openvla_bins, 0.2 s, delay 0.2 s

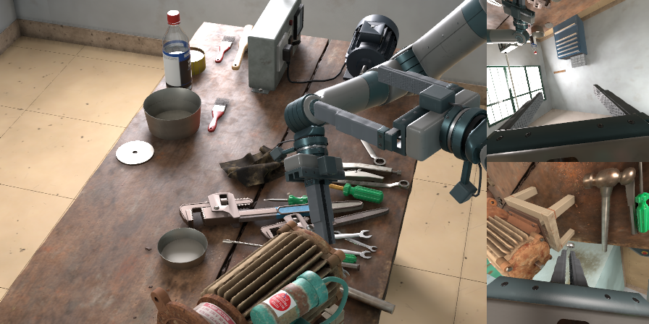R 162 151 1590, 13 97 -23, 73 6 68, 9. L 162 -100 1160, -68 -33 66, -73 43 -53, 128. Camera 1284, -2 -78 -62

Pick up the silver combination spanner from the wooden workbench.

119 111 124 127 101 138 0 128 128 128 128 128 128 255
